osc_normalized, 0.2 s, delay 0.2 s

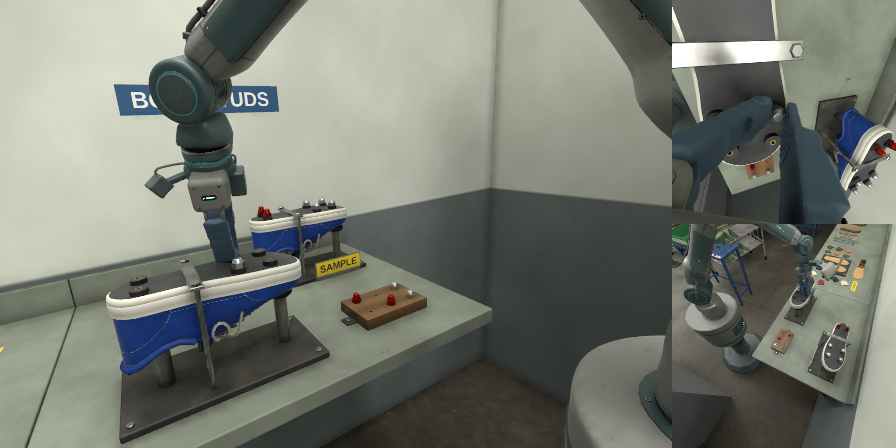R 613 211 190, 28 -16 -94, 82 -46 33, 16. Camera 88 420 353, 74 -63 -25, -66 -75 -7

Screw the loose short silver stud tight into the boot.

[0.000, 0.000, 0.000, 0.000, 0.000, 0.000, 0.32]
